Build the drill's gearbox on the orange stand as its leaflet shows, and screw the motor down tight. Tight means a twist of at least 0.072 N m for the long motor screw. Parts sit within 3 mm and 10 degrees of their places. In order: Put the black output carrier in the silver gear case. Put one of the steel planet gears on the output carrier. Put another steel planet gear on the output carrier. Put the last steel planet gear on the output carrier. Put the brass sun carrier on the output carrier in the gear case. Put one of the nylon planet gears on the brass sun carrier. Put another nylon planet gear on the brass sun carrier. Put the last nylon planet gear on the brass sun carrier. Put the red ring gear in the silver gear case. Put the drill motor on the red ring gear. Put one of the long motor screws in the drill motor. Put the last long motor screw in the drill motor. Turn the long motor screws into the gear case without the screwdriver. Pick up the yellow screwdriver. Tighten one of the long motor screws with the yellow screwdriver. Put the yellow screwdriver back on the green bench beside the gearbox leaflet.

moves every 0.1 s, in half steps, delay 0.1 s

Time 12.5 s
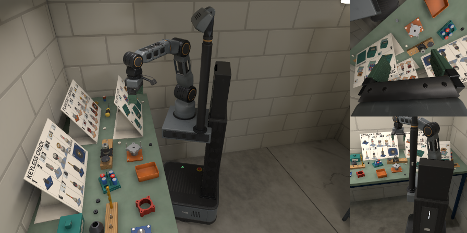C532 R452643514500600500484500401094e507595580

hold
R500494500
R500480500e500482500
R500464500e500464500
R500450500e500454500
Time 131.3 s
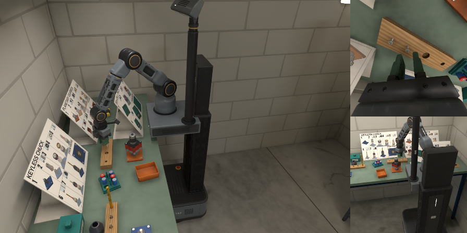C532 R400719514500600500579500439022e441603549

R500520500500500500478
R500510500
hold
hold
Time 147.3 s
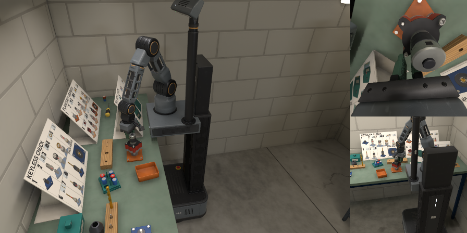C532 R438709518500600500457500410014e464588556

R500454502
R502436502
R502436500500498500540
R502446494500488500540
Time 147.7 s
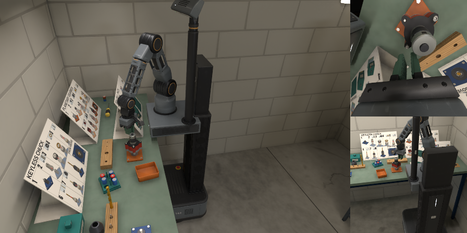C532 R438699518500600500457500410014e468585562

R503462488500476500540
R507478481500460500540
R508488477500446502540
R510494477500434502540
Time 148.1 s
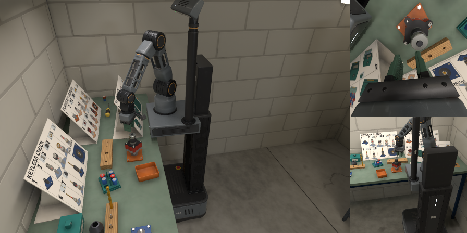C532 R439692515500600499477499403035e472583567

R512498477500428500540
R510500477500428500540
R511502479500432500533
R511502481500442500500
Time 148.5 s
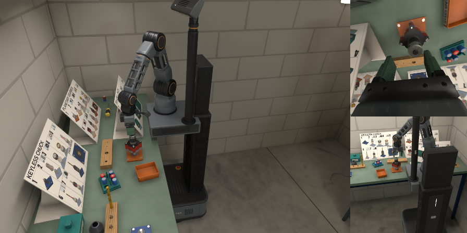C532 R441692510499600499527500404071e473583565

R511506483502452498500
R507524487500468498500
R505544492500480500500
R502556496
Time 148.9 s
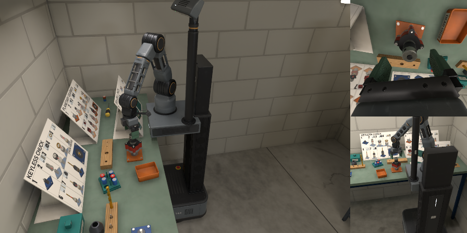C532 R443695507500600500554500416091e472584561

R500558498
R500548500
R500534502
R500516500
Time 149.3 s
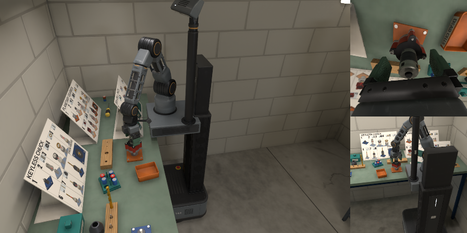C532 R443706507500600500556500417091e468588554

hold
R500500500
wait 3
R500504500500498500500
R500510500
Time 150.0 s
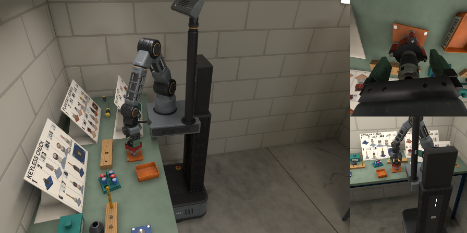C532 R443707507500600500556500417091e467589552

R500512500
R500508500500500498477
R500504500500498498500
R500502500500496500500
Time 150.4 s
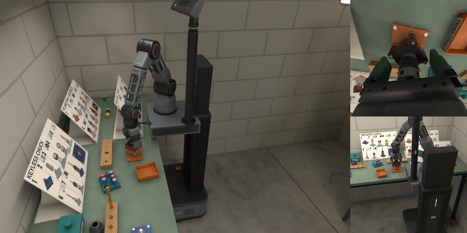C532 R443709507500600500557500418091e466590551

hold
R500500500500504500500
R500500500500532500500
R500500500500562500500
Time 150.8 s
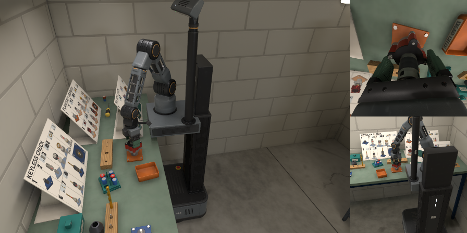C532 R443709507500600500557500418080e466590551

R500500500500580500500
R500498500500584500500
R500498500500582500500
R500498500500576500504
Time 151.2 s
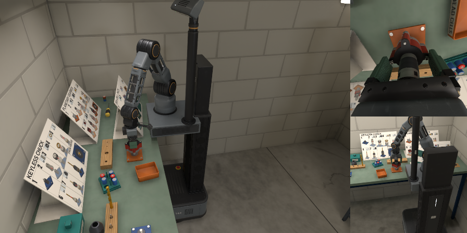C532 R443710507500600500516500401087e466590551

R500498500500550500500
R500498498500520500500
hold
hold
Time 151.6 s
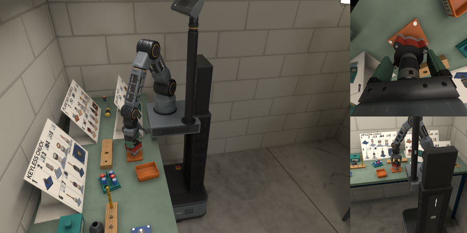C532 R443710507500600500479500402079e466590551

hold
hold
hold
R500502502500456500500
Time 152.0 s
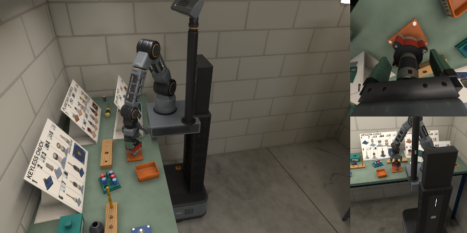C532 R443709507500600500480500402091e466590551

R500502502500410500500
R500500502500388500500
R500500500500394500477
R500500500500428500500
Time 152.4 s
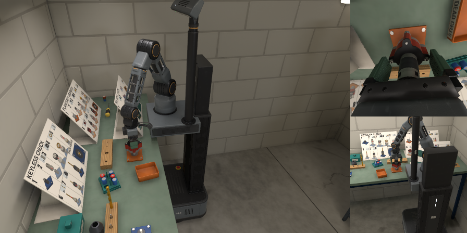C532 R443709507500600500539500408091e466590551

R500500500500468500500
hold
R500500502500506500500
R500500500500532500500
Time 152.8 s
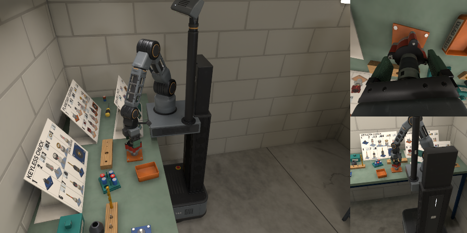C532 R443710507500600500559500419080e466590551

R500500502500562500500
R500500500500578500500
R500500500500582500500
R500500500500582500500
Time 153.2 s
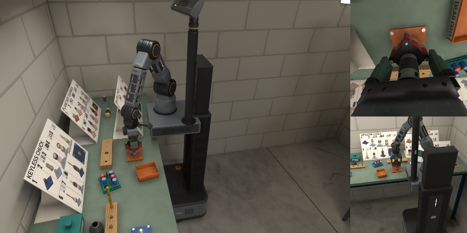C532 R443710507500600500517500401087e466590551

R500500500500578500504
R500498500500550500500
R500498500500520500500
R500500500500504500500
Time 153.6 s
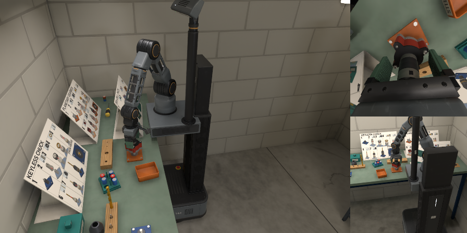C532 R443709507500600500480500402090e466590551

R500500500500494500500
R500500500500454500500
R500500500500412500500
R500500500500392500500
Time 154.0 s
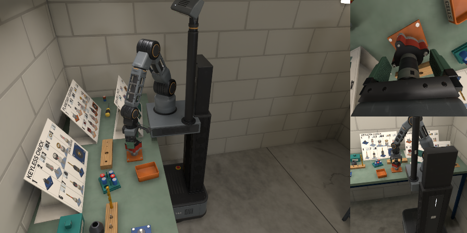C532 R443710507500600500510500401091e466590551

R500500500500396500477
R500500500500430500500
R500500502500468500500
hold
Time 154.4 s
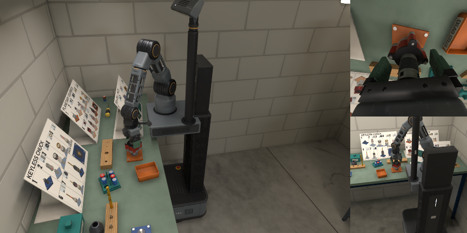C532 R444710507500600500557500418091e466590551

R500500500500506500500
R500500500500532500500
R498500500500562500500
R498500500500578500500
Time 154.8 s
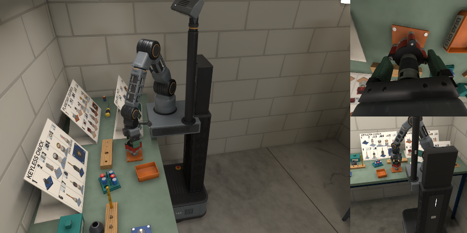C532 R444710507500600500548500412083e466590551

R500498500500582500500
R500498500500584500500
R500498500500578500504
R500498500500550500500
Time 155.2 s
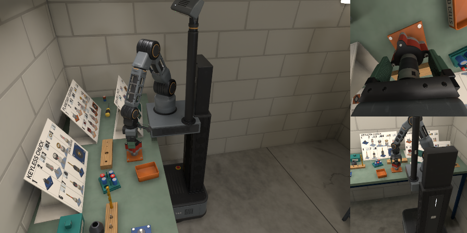C532 R443710507500600500494500400084e466590551

R500498500500520500500
hold
hold
hold
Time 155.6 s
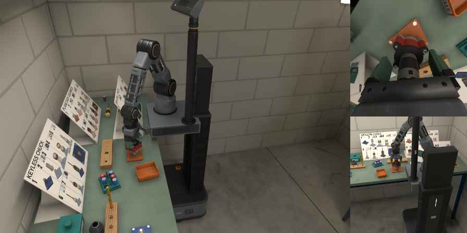C532 R443709507500600500479500402091e466590551

R500500500500490500500
R500500500500454500500
R500500500500414500500
R500500500500392500500
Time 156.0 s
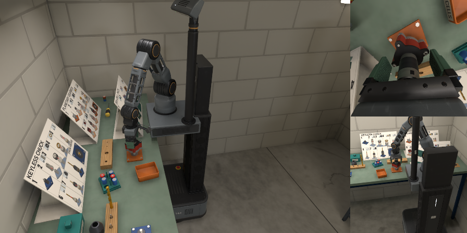C532 R443709507500600500510500400091e466590551

R500500500500394500477
R500500502500428500500
R500500502500468500500
R500500500
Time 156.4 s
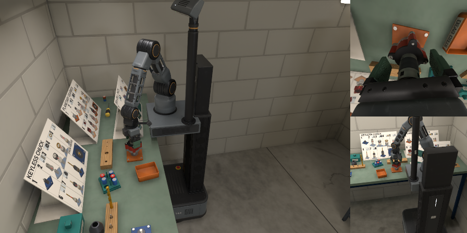C532 R443709507500600500558500419091e466590551

R500500500500506500500
R500500500500532500500
R500500500500562500500
R500500500500578500500
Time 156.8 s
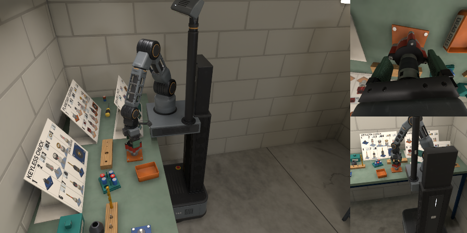C532 R444710507500600500543500410085e466590551

R500500500500582500500
R500500500500582500500
R500500500500576500504
R498500500500550500500
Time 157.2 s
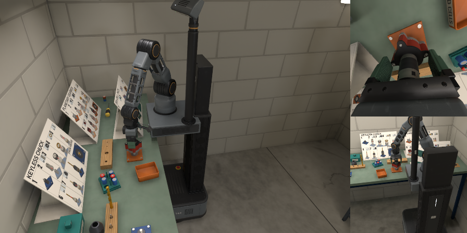C532 R444710507500600500489500401083e466590551

hold
hold
hold
hold
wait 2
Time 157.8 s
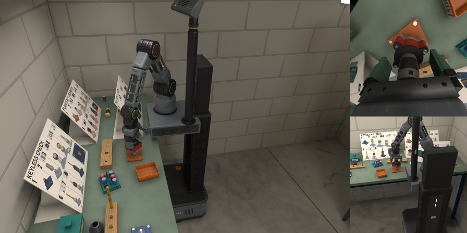C532 R443710507500600500480500402091e466590551

R500498500500456500500
R500498500500410500500
R500500500498388500500
R500500500500394498477
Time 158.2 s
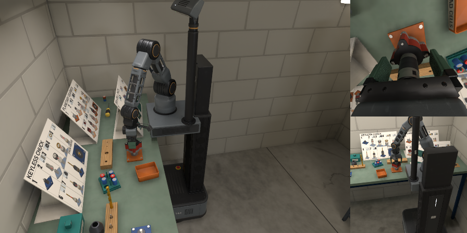C532 R443709507500600500520500402091e466590551

R500500500500430500500
R500500500500470500500
hold
R500500500500506500500
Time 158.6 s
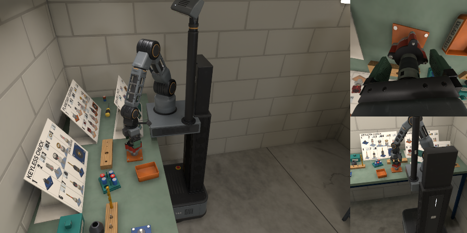C532 R443709507500600500559500419081e466590551

R500500500500532500500
R500500502500562500500
R500500500500578500500
R500500500500584500500
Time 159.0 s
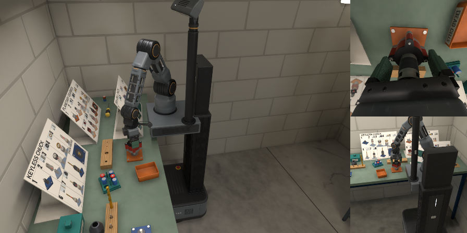C532 R443710507500600500536500407086e466590551

R500500500500582500500
R500500500500578500505
R500498500500550500500
hold
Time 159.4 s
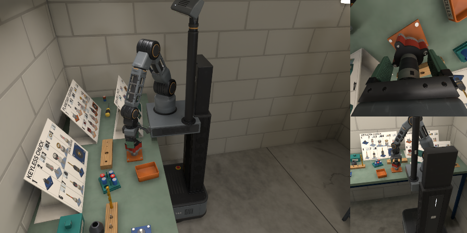C532 R443710507500600500480500402087e466590551

hold
R500500500500492500500
R500500500500454500500
R500500500500414500500
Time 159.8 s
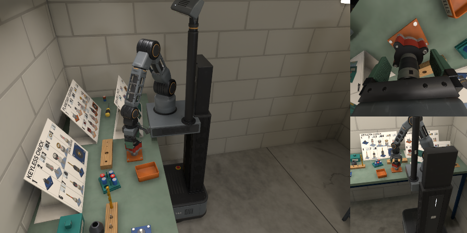C532 R443709507500600500484500401092e466590551

R500500500500392500500
R500500500500396500476
R500500500500428500500
R500500500500466500500
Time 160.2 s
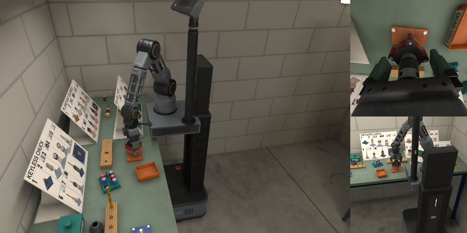C532 R443709507500600500556500417092e466590551

hold
R500500500500506500500
R500500502500534500500
R500500500500562500500
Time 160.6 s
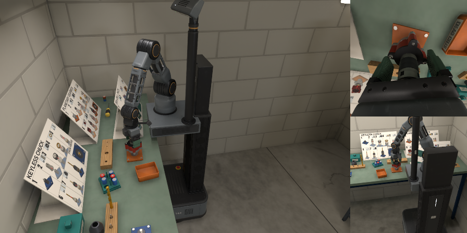C532 R444709507500600500557500418080e466590551

R500500500500578500500
R498500500500584500500
R500500500500584500500
R500500500500576500505
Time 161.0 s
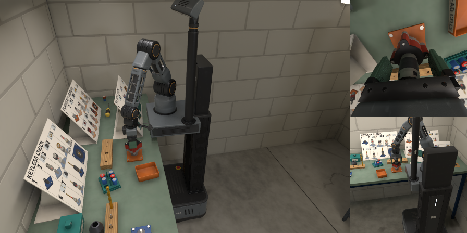C532 R443709507500600500501500400085e466590551

R500500500500550500500
R500500500
hold
hold
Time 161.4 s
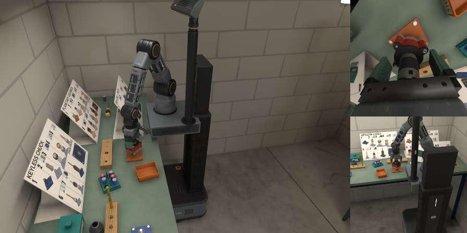C532 R443710507500600500479500402091e466590551

hold
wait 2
R500478500
R500454500
R500438502
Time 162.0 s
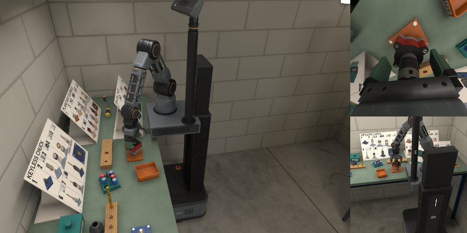C532 R443707507500600500479500402091e468588554

R498434504
R489428513500504500500
R478422526500508500460
R459420549500514500460
